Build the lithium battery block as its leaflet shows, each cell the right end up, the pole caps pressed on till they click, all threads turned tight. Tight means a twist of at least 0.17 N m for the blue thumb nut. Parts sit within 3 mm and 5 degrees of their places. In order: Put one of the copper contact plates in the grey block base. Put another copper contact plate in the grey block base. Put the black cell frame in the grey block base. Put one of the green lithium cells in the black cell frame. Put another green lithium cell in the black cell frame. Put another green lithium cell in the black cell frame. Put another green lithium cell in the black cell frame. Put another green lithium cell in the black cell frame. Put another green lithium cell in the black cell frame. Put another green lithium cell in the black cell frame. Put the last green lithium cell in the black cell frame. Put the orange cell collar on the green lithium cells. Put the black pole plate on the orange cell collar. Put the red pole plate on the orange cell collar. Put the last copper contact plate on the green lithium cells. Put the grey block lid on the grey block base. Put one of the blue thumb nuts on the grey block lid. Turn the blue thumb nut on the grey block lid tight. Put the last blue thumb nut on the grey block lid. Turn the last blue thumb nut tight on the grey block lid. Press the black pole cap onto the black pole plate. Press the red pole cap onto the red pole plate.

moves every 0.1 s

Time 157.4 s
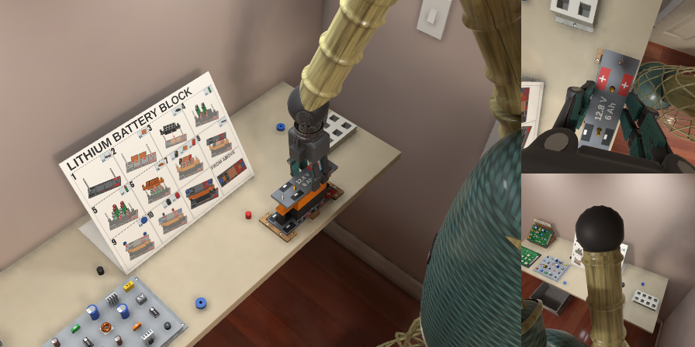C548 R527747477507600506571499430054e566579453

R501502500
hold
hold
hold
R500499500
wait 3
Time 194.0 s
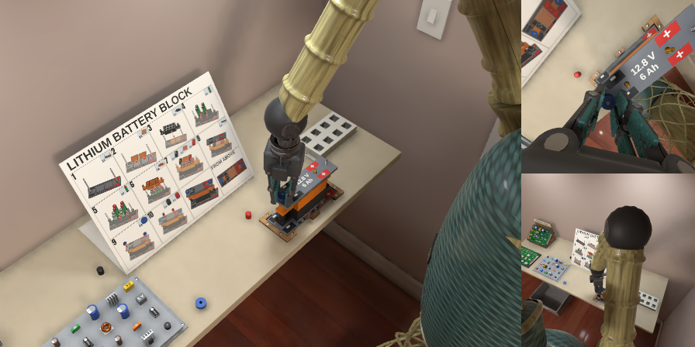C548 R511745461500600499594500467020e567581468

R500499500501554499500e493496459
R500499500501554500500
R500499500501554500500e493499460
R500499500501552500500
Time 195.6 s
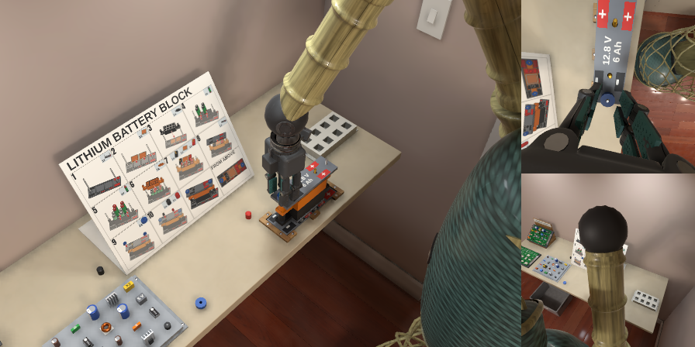C548 R511742461500600500564500423033e568579456

R499500499500445500500e507504541
R500500500499445500500
R500500501499445499500
R500500500500444500500e507510544
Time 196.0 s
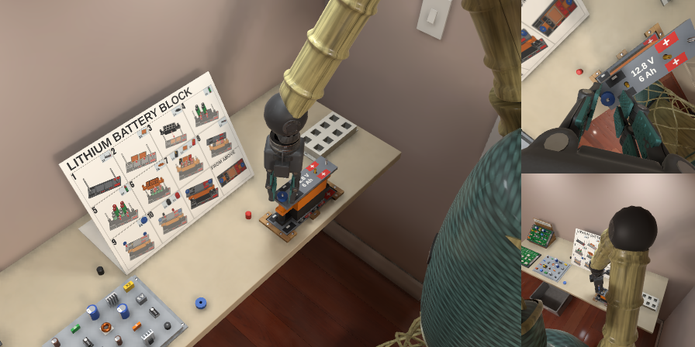C548 R511742461500600500599500486033e571581474

R500500499500444500500
R500500499500445500500
R500500500500445499500e507519548
R500500500500444499500
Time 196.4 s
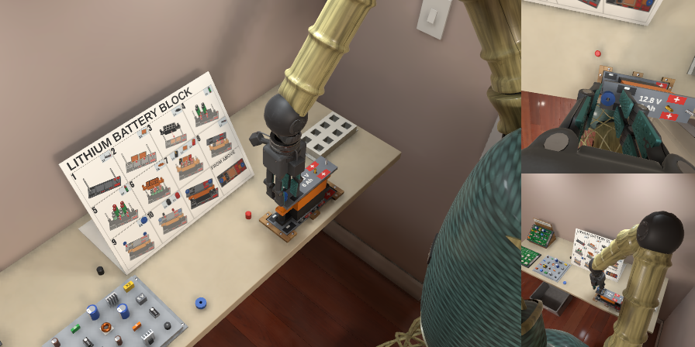C548 R511742461500600501570499572033e573588494

R500501500499444500500e507525549
R500502499499445500500
R500504499500446500500e503528540
R500506499500456500500e500525531
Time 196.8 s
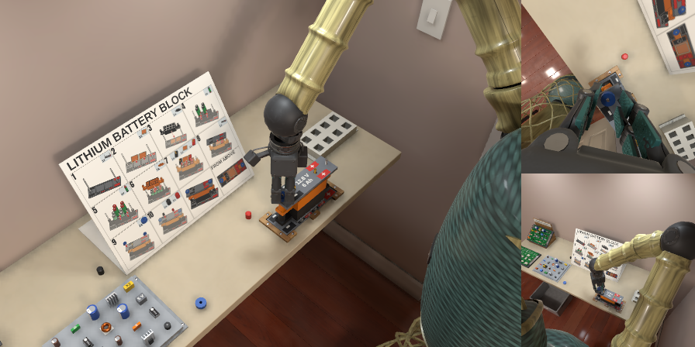C548 R511743461500600500494500600033e575599513

R500507500500469500479e498518521
R500505500500484500500e497509509
R500502499500499500500
R500500499500520500500
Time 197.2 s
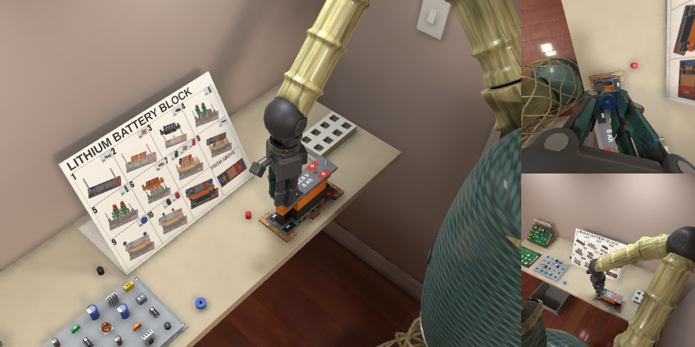C548 R511745461500600500467500594022e575603518

R500500499500538500500e496483476
R500500499500547500500
R500500499500549500500e494478464
R500500499501549500500
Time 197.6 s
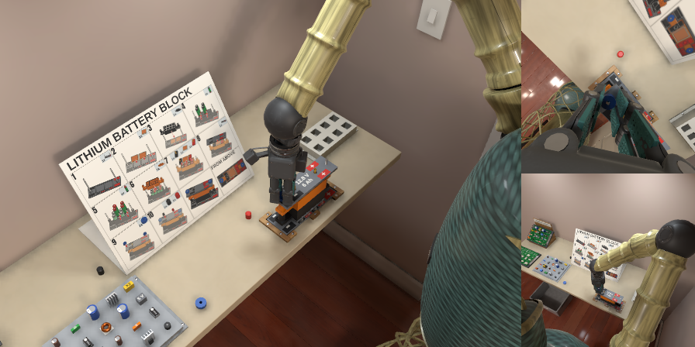C548 R511745461500600500520500598022e573595506

R501500499501549500500e493480460
R501500499501549500500
R500500500500547500500
R500500500501539499500
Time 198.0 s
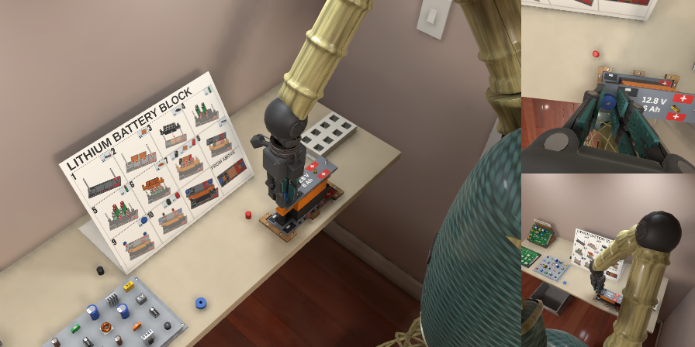C548 R511745461500600500585501553021e571587489

R500500500501531499500
R500500500501527500500e496493478
R500500500500527500500
R500500500500527500500
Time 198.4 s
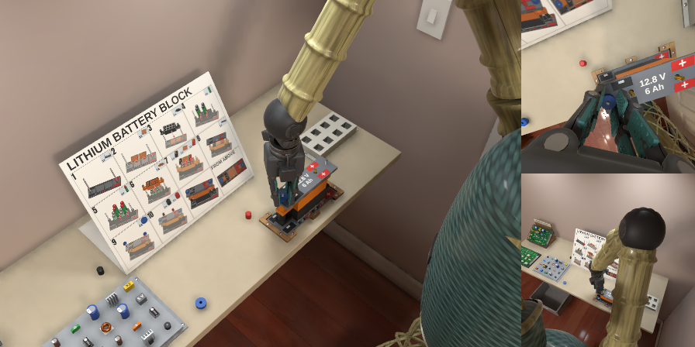C548 R511745460500600500599500512021e569584479

R500500500500527500500
R500500500501527500500
R500500500501527500500
R500500500500527500500e497497481
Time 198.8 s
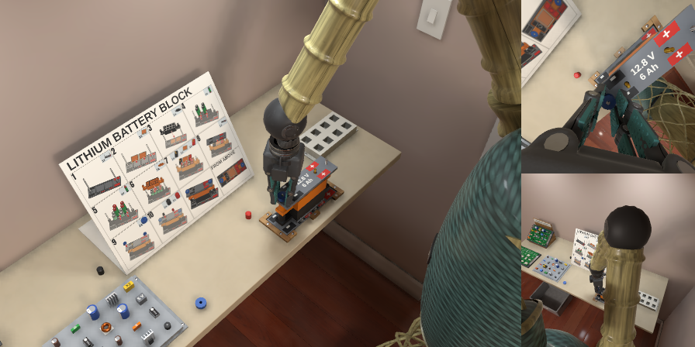C548 R511745461500600500597500477020e567582469

R500500500500527500500
R500500500500527500500e497498482
R500500500501527500500
R500500499501527500500
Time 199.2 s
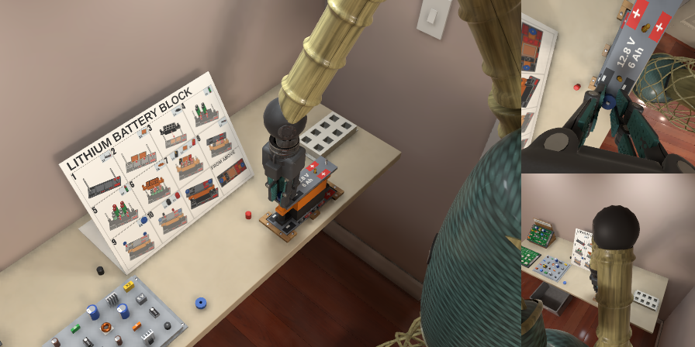C548 R511745461500600500581500441021e566581461

R500500499500526500500e498499484
R501499500500517500500
hold
hold
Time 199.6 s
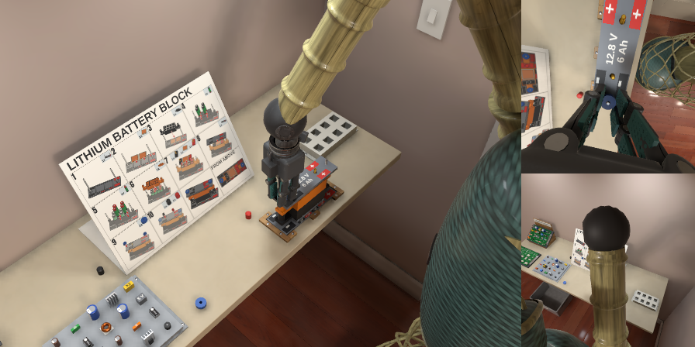C548 R511745461500600500561500421021e566581457

R501500499500501500510
R501500499500501500508
hold
hold
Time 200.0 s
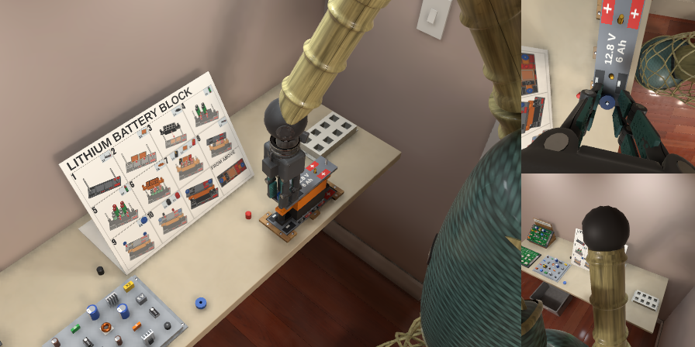C548 R511745461500600500561500420029e566581456

R500498500
R500488500
R499478498500499500500
R495472493500494500500e521488500
